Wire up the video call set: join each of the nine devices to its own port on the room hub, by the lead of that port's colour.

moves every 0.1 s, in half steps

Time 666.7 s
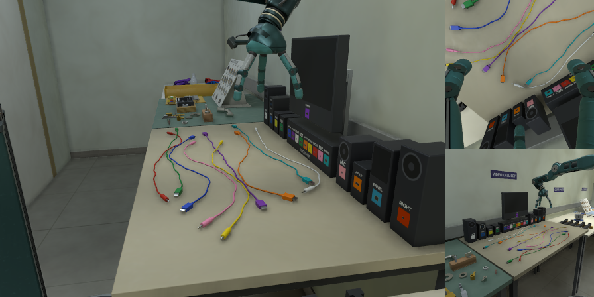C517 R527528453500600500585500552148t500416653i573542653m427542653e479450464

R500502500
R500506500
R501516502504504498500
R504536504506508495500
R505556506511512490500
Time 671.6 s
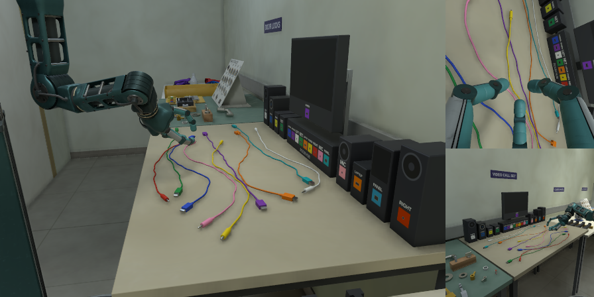C517 R473562485566557549575459448031t500473652i519511652m481511652e387525470

Rt500504498i495497498m505497498 B502500492
Rt500502500i501500501m499500501 B504500482
B506500471
Ri503502501m497502501 B508500460
R502502499 B511500450
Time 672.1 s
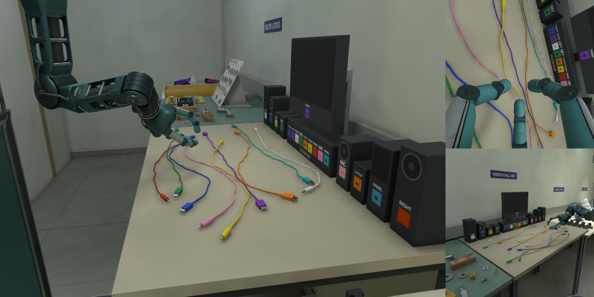C517 R477562479569557544571459442030t500476653i520511653m480511653e390525470

B513499442
B514499434
B515499429
R501502497 B516499424
B517499420
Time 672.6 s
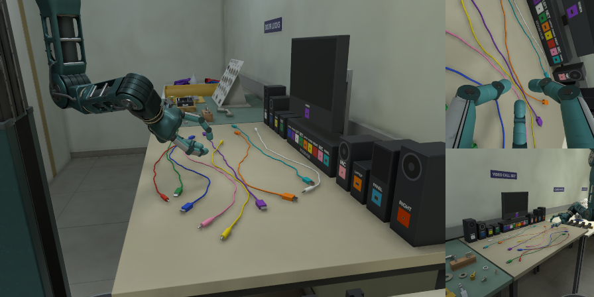C517 R486562457578557526555459427031t500476653i521512652m479512652e399525470

R499504498500502500500 B517499417
R500504500 B517498417
R500502500 B517498417
B517498420
B517499424
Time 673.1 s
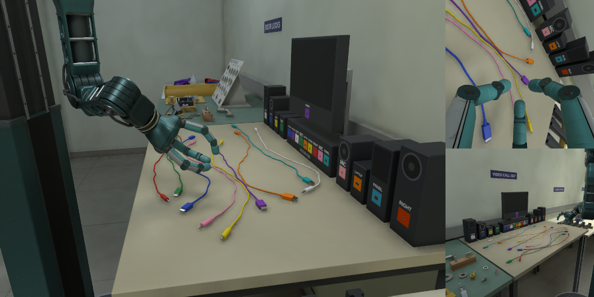C517 R490562428582557501530459414031t500476653i521512652m479512652e410525466

B516499429
B514499435
B512499443
B510499452
R499502503 B508499461
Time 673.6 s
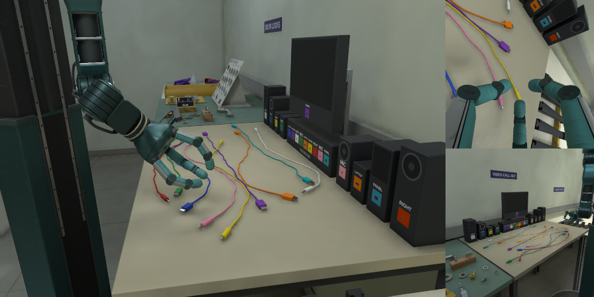C517 R487563406580557483510459409031t500476653i521512652m479512652e418525461

B506499471
B504499482
R501502502500498500500
B501500504
B502500514
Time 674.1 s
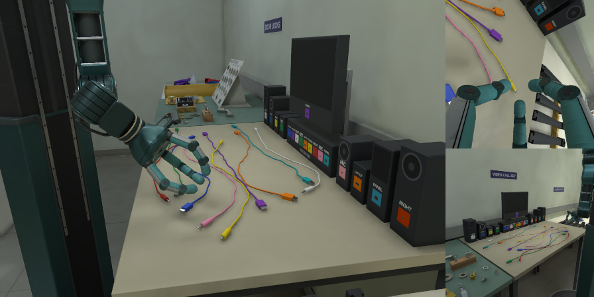C517 R486563401579557479505459409031t500476653i521512652m479512652e420525460

B504500524
B506500534
R503502501 B508500544
B510500553
B512500560
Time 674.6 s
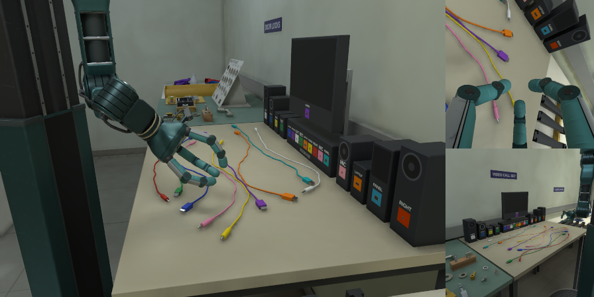C517 R496562411581557489517459410031t500476653i521512652m479512652e423525461

B513500567
R501502502 B514500573
B515501579
B515501583
B516501585
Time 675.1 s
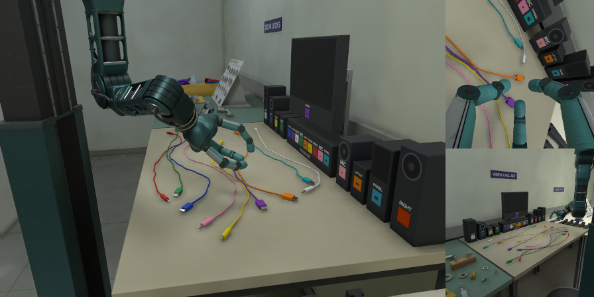C517 R512562435581557511540459418031t500476653i521512652m479512652e429525464

B516501586
B517501587
B516501586
B516501583
B515501580
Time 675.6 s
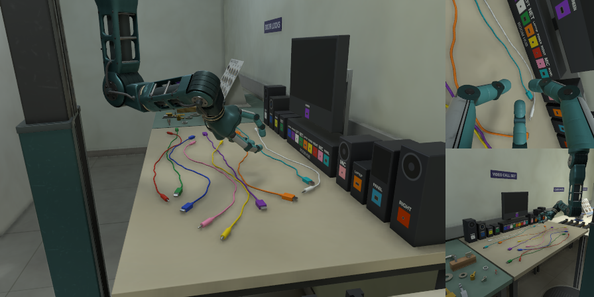C517 R523562467574557534562459433031t500476653i521512652m479512652e434525470

B514501575
B513501569
R500502500 B512501561
B510501553
B508500544
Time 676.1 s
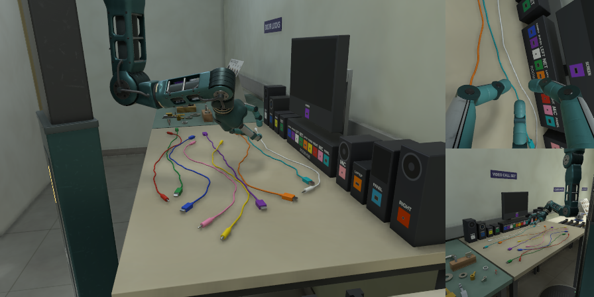C517 R524562494564557551576459450031t500476653i521512652m479512652e437525475

R499502498 B507500534
B505500524
B503500515
R501502497
hold
